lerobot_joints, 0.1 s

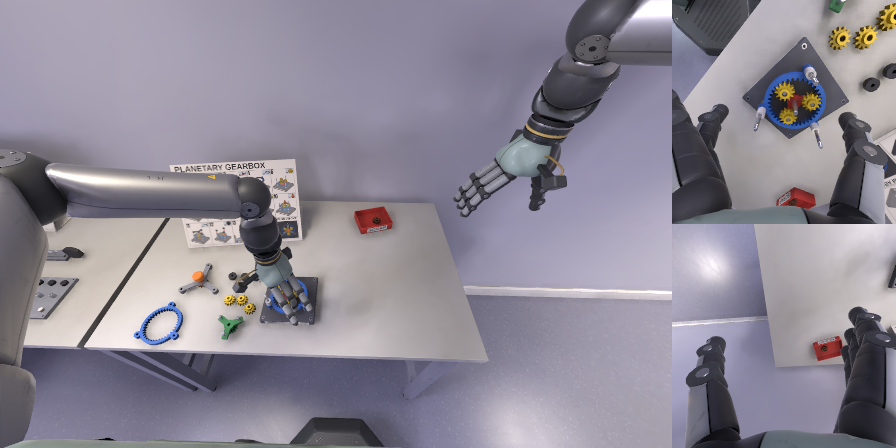R joints 142 41 -138 100 -75 34 47, 528 -327 396, 0 0 -100, 0 100 0, 126, tips 0 -75 145, 23 74 147, 0 74 147, -23 74 147. L joints 94 35 -111 111 -71 -2 28, 460 158 140, -2 -1 -100, 72 69 -3, 122, tips 0 71 145, 23 -102 129, 0 -68 147, -23 -102 130. Torso joints 868. Base. Camera 136 1 745, 68 2 -73, 2 -100 0
{"right_j1.pos": 142.1, "right_j2.pos": 41.2, "right_j3.pos": -138.0, "right_j4.pos": 99.9, "right_j5.pos": -75.3, "right_j6.pos": 34.4, "right_j7.pos": 47.1, "right_grip.pos": 100, "right_thumb_x.pos": 0.0, "right_thumb_y.pos": -75.3, "right_thumb_z.pos": 145.1, "right_index_x.pos": 23.0, "right_index_y.pos": 73.7, "right_index_z.pos": 146.7, "right_middle_x.pos": 0.0, "right_middle_y.pos": 73.7, "right_middle_z.pos": 146.7, "right_ring_x.pos": -23.0, "right_ring_y.pos": 73.7, "right_ring_z.pos": 146.7, "left_j1.pos": 93.8, "left_j2.pos": 35.5, "left_j3.pos": -110.6, "left_j4.pos": 111.2, "left_j5.pos": -71.3, "left_j6.pos": -2.3, "left_j7.pos": 28.2, "left_grip.pos": 97, "left_thumb_x.pos": 0.0, "left_thumb_y.pos": 71.1, "left_thumb_z.pos": 145.2, "left_index_x.pos": 23.0, "left_index_y.pos": -102.5, "left_index_z.pos": 129.3, "left_middle_x.pos": 0.0, "left_middle_y.pos": -68.4, "left_middle_z.pos": 147.1, "left_ring_x.pos": -23.0, "left_ring_y.pos": -102.0, "left_ring_z.pos": 129.8, "t1.pos": 868.2, "forward.pos": 0.0, "left.pos": 0.0, "turn_left.pos": 0.0}

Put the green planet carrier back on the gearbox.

{"right_j1.pos": 142.2, "right_j2.pos": 41.2, "right_j3.pos": -138.0, "right_j4.pos": 99.9, "right_j5.pos": -75.3, "right_j6.pos": 34.4, "right_j7.pos": 47.1, "right_grip.pos": 100, "right_thumb_x.pos": 0.0, "right_thumb_y.pos": -75.3, "right_thumb_z.pos": 145.1, "right_index_x.pos": 23.0, "right_index_y.pos": 73.6, "right_index_z.pos": 146.8, "right_middle_x.pos": 0.0, "right_middle_y.pos": 73.6, "right_middle_z.pos": 146.8, "right_ring_x.pos": -23.0, "right_ring_y.pos": 73.6, "right_ring_z.pos": 146.8, "left_j1.pos": 94.5, "left_j2.pos": 38.2, "left_j3.pos": -111.4, "left_j4.pos": 113.3, "left_j5.pos": -71.3, "left_j6.pos": -2.6, "left_j7.pos": 22.9, "left_grip.pos": 82, "left_thumb_x.pos": 0.0, "left_thumb_y.pos": 60.1, "left_thumb_z.pos": 145.2, "left_index_x.pos": 23.0, "left_index_y.pos": -101.9, "left_index_z.pos": 129.3, "left_middle_x.pos": 0.0, "left_middle_y.pos": -58.4, "left_middle_z.pos": 147.1, "left_ring_x.pos": -23.0, "left_ring_y.pos": -103.0, "left_ring_z.pos": 129.3, "t1.pos": 868.2, "forward.pos": 0.1, "left.pos": -0.1, "turn_left.pos": 0.0}
